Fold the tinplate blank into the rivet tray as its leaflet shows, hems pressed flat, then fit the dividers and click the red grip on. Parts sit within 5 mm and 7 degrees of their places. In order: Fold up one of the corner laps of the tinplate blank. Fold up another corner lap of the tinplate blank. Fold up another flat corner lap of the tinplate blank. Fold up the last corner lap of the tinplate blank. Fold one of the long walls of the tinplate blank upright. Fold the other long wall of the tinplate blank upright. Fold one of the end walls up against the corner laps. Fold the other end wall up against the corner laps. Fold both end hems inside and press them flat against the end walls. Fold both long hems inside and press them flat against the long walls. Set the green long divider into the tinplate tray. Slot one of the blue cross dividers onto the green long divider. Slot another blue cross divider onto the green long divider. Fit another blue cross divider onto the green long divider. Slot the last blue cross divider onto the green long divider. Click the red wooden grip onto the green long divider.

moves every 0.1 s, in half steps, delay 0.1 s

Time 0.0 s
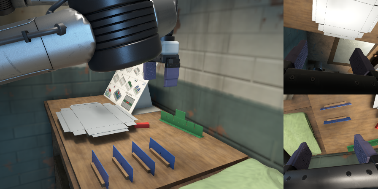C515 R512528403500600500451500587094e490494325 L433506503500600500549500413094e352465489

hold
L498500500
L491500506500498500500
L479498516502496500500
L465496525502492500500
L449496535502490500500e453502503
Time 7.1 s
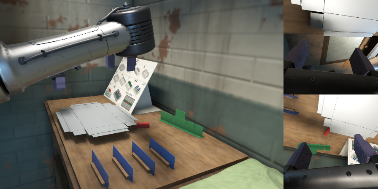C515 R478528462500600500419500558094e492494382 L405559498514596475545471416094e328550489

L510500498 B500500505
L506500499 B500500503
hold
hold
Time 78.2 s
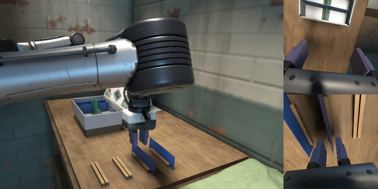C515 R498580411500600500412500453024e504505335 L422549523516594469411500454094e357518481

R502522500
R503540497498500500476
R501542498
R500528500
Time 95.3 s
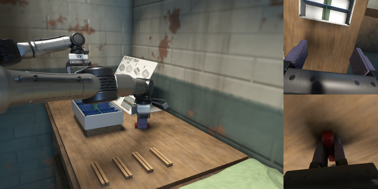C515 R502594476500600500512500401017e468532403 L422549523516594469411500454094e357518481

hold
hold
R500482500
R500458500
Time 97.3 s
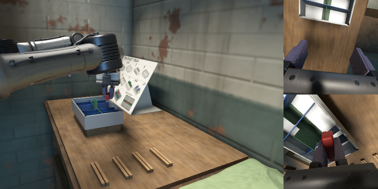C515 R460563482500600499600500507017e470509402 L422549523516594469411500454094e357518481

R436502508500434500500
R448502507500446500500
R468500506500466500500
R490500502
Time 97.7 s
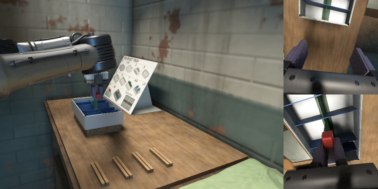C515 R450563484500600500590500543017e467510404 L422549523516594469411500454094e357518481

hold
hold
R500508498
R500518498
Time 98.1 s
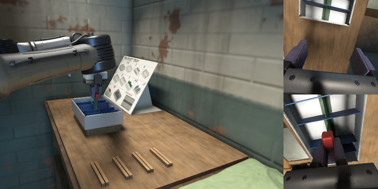C515 R450563484500600500589500545017e467510404 L422549523516594469411500454094e357518481

R500522498
R500520500
R500518500
R500520498
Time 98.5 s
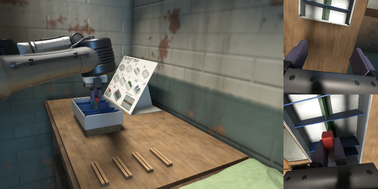C515 R450568484500600500589500545017e467512405 L422549523516594469411500454094e357518481

R499520496
R499526494
hold
hold
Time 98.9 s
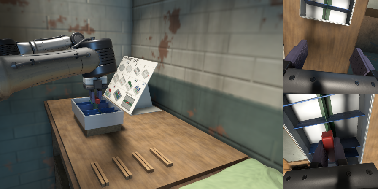C515 R450568484500600500589500545017e467513404 L422548524516594469411500454094e357518481

R499514496
R500502498
R502494500
R502488500
hold
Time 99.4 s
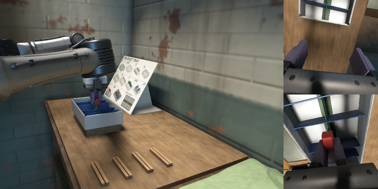C515 R450568484500600500589500545017e467512404 L422549523516594469411500454094e357518481

R500492502
hold
hold
hold
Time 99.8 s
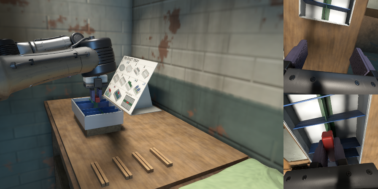C515 R450566484500600500589500545017e467512404 L422548523516594469411500454094e357518481

R498504500
R498510499500500500513
R498510499
hold
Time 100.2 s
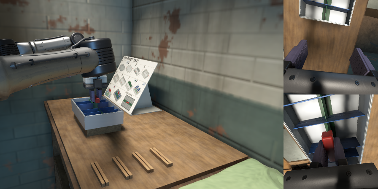C515 R449568484500600500589500545017e467513404 L422549523516594469411500454094e357518481

hold
hold
hold
R500496500
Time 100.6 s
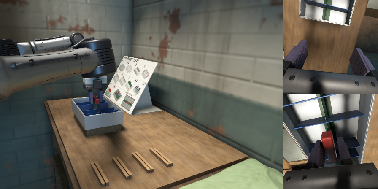C515 R449568484500600500589500545030e467512404 L422549523516594469411500454094e357518481

R502472500
R503444497500500500540
R506420476500500500540
R512414448500500500540e542438454
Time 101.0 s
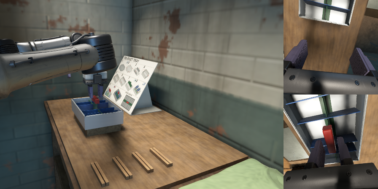C515 R450558482500600500589500545035e469507403 L422548523516594469411500454094e357518481

R517428413500500500540
R520450390500500500540
R519466378499500502540
R519468380
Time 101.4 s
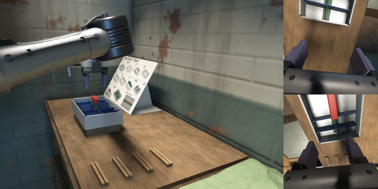C515 R453546462500600500589500545071e483497385 L422549523516594469411500454094e357518481

R515472397
R512478423
R505488455
hold
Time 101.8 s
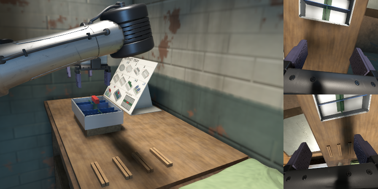C515 R456541445500600500589500545093e491494371 L422549523516594469411500454094e357518481

hold
hold
hold
hold
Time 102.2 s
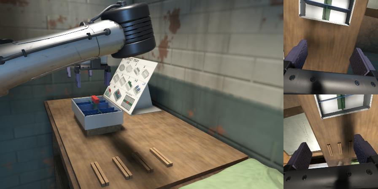C515 R455541445499600500589501545093e491494371 L422549523516594469411500454094e357518481

hold
hold
hold
hold
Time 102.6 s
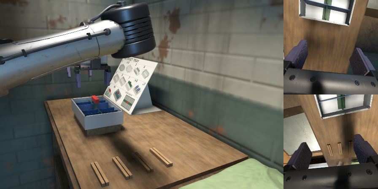C515 R455541445499600500589501545093e491494371 L422549523516594469411500454094e357518481

hold
hold
hold
hold
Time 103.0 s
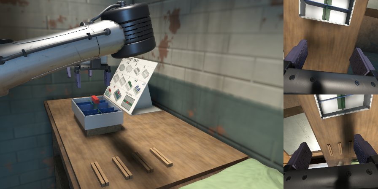C515 R455541445499600500589501545093e491494371 L422549523516594469411500454094e357518481

done
